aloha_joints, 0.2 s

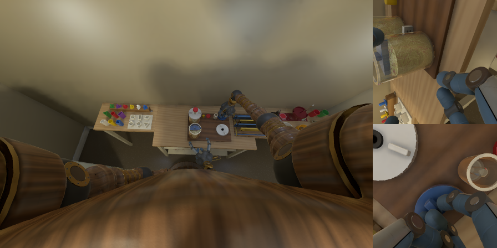R joints 49 42 -85 44 59 -69 7, 614 -408 48, -16 14 -98, 98 -11 -17, 0, tips 0 33 118, 18 0 179, 0 -4 160, -19 0 179. L joints 33 5 -127 77 -44 -89 155, 308 -135 106, 76 11 -64, -35 -77 -54, 97, tips 0 17 179, 100 0 179, 0 -100 179, -17 0 179. Torso joints 730. Camera 94 -8 1131, 40 -3 -92, -8 -100 0
[0.577, 0.090, -2.223, 1.352, -0.776, -1.546, 2.698, 0.50, 0.000, 0.017, 0.179, 0.100, 0.000, 0.179, 0.000, -0.100, 0.179, -0.017, 0.000, 0.179, 0.849, 0.726, -1.483, 0.765, 1.030, -1.198, 0.121, 0.00, 0.000, 0.033, 0.118, 0.018, 0.000, 0.179, 0.000, -0.004, 0.160, -0.019, 0.000, 0.179, 0.730]

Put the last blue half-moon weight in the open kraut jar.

[0.577, 0.090, -2.223, 1.352, -0.776, -1.546, 2.698, 0.50, 0.000, 0.017, 0.179, 0.101, 0.000, 0.179, 0.000, -0.101, 0.179, -0.017, 0.000, 0.179, 0.849, 0.726, -1.483, 0.764, 1.030, -1.197, 0.120, 0.00, 0.000, 0.035, 0.122, 0.006, 0.000, 0.176, 0.000, -0.017, 0.149, -0.007, 0.000, 0.177, 0.730]
